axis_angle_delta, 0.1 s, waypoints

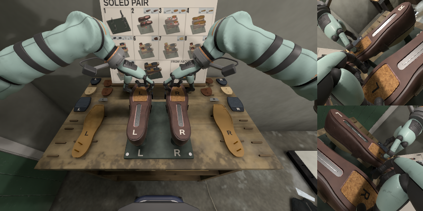R 521 -69 154, -5 1 -100, 7 100 1, 33, tips 13 8 92, 13 71 93, 5 36 61. L 523 69 153, -4 -1 -100, -6 100 0, 33, tips 13 -8 92, 13 -71 92, 5 -36 61. Base. Head 0 33. Camera 240 0 416, 64 0 -77, 0 -100 0

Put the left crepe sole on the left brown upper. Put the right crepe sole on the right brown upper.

right position: -0.5 -1.7 2.0; rotation: 0.34 -0.75 0.56 0.3; gripper: 3.3; thumb: -0.1 0.1 -0.1; index: 0.0 0.0 0.0; middle: 0.0 0.0 0.0
left position: -0.5 1.8 2.0; rotation: 0.54 0.66 0.52 0.2; gripper: 3.3; thumb: -0.1 -0.1 -0.1; index: 0.0 0.0 0.0; middle: 0.0 0.0 0.0
base: 0.0 0.0 0.0
head: -0.2 -0.2
